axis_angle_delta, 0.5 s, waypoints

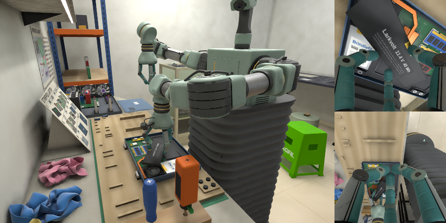R 351 -287 276, 0 0 -100, -87 49 0, 5, tips 0 -10 147, 9 5 147, -10 6 147. L 414 42 79, 5 2 -100, 84 -54 3, 54, tips 0 44 146, 25 -19 145, -24 -19 145. Base. Camera 651 671 467, -37 -87 -33, -92 39 0

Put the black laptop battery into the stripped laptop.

right position: 0.0 0.0 0.0; gripper: 0.6; thumb: 0.0 0.0 0.0; index: 0.0 0.0 0.0; middle: 0.0 0.0 0.0
left position: -4.6 -6.2 0.1; rotation: -0.06 0.01 1.00 22.4; gripper: 4.0; thumb: 0.0 -1.3 -0.2; index: -0.6 0.9 -0.3; middle: 0.6 0.8 -0.3
base: 0.0 0.0 0.0
